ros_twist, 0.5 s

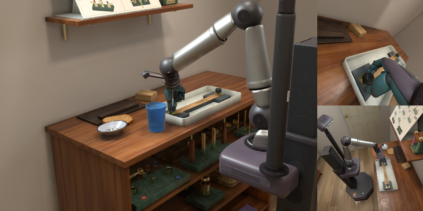R 490 10 49, 0 0 -100, 52 -85 -1, 38, tips 15 21 124, 24 73 125, 6 74 126, -10 39 64, -22 40 57. Base. Camera -575 1205 642, 65 -68 -34, -73 -68 -3

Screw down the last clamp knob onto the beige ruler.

twist: {linear: {x: -0.004, y: 0.000, z: -0.001}, angular: {x: 0.01, y: 0.00, z: 1.29}}
gripper: {position: 0.038}
thumb: {thumb_x: 0.000, thumb_y: 0.000, thumb_z: 0.000}
index: {index_x: 0.000, index_y: 0.000, index_z: 0.000}
middle: {middle_x: 0.000, middle_y: 0.000, middle_z: 0.000}
ring: {ring_x: 0.000, ring_y: 0.002, ring_z: 0.002}
little: {little_x: 0.000, little_y: 0.000, little_z: 0.003}
cmd_vel: {linear: {x: 0.000, y: 0.000}, angular: {z: 0.000}}
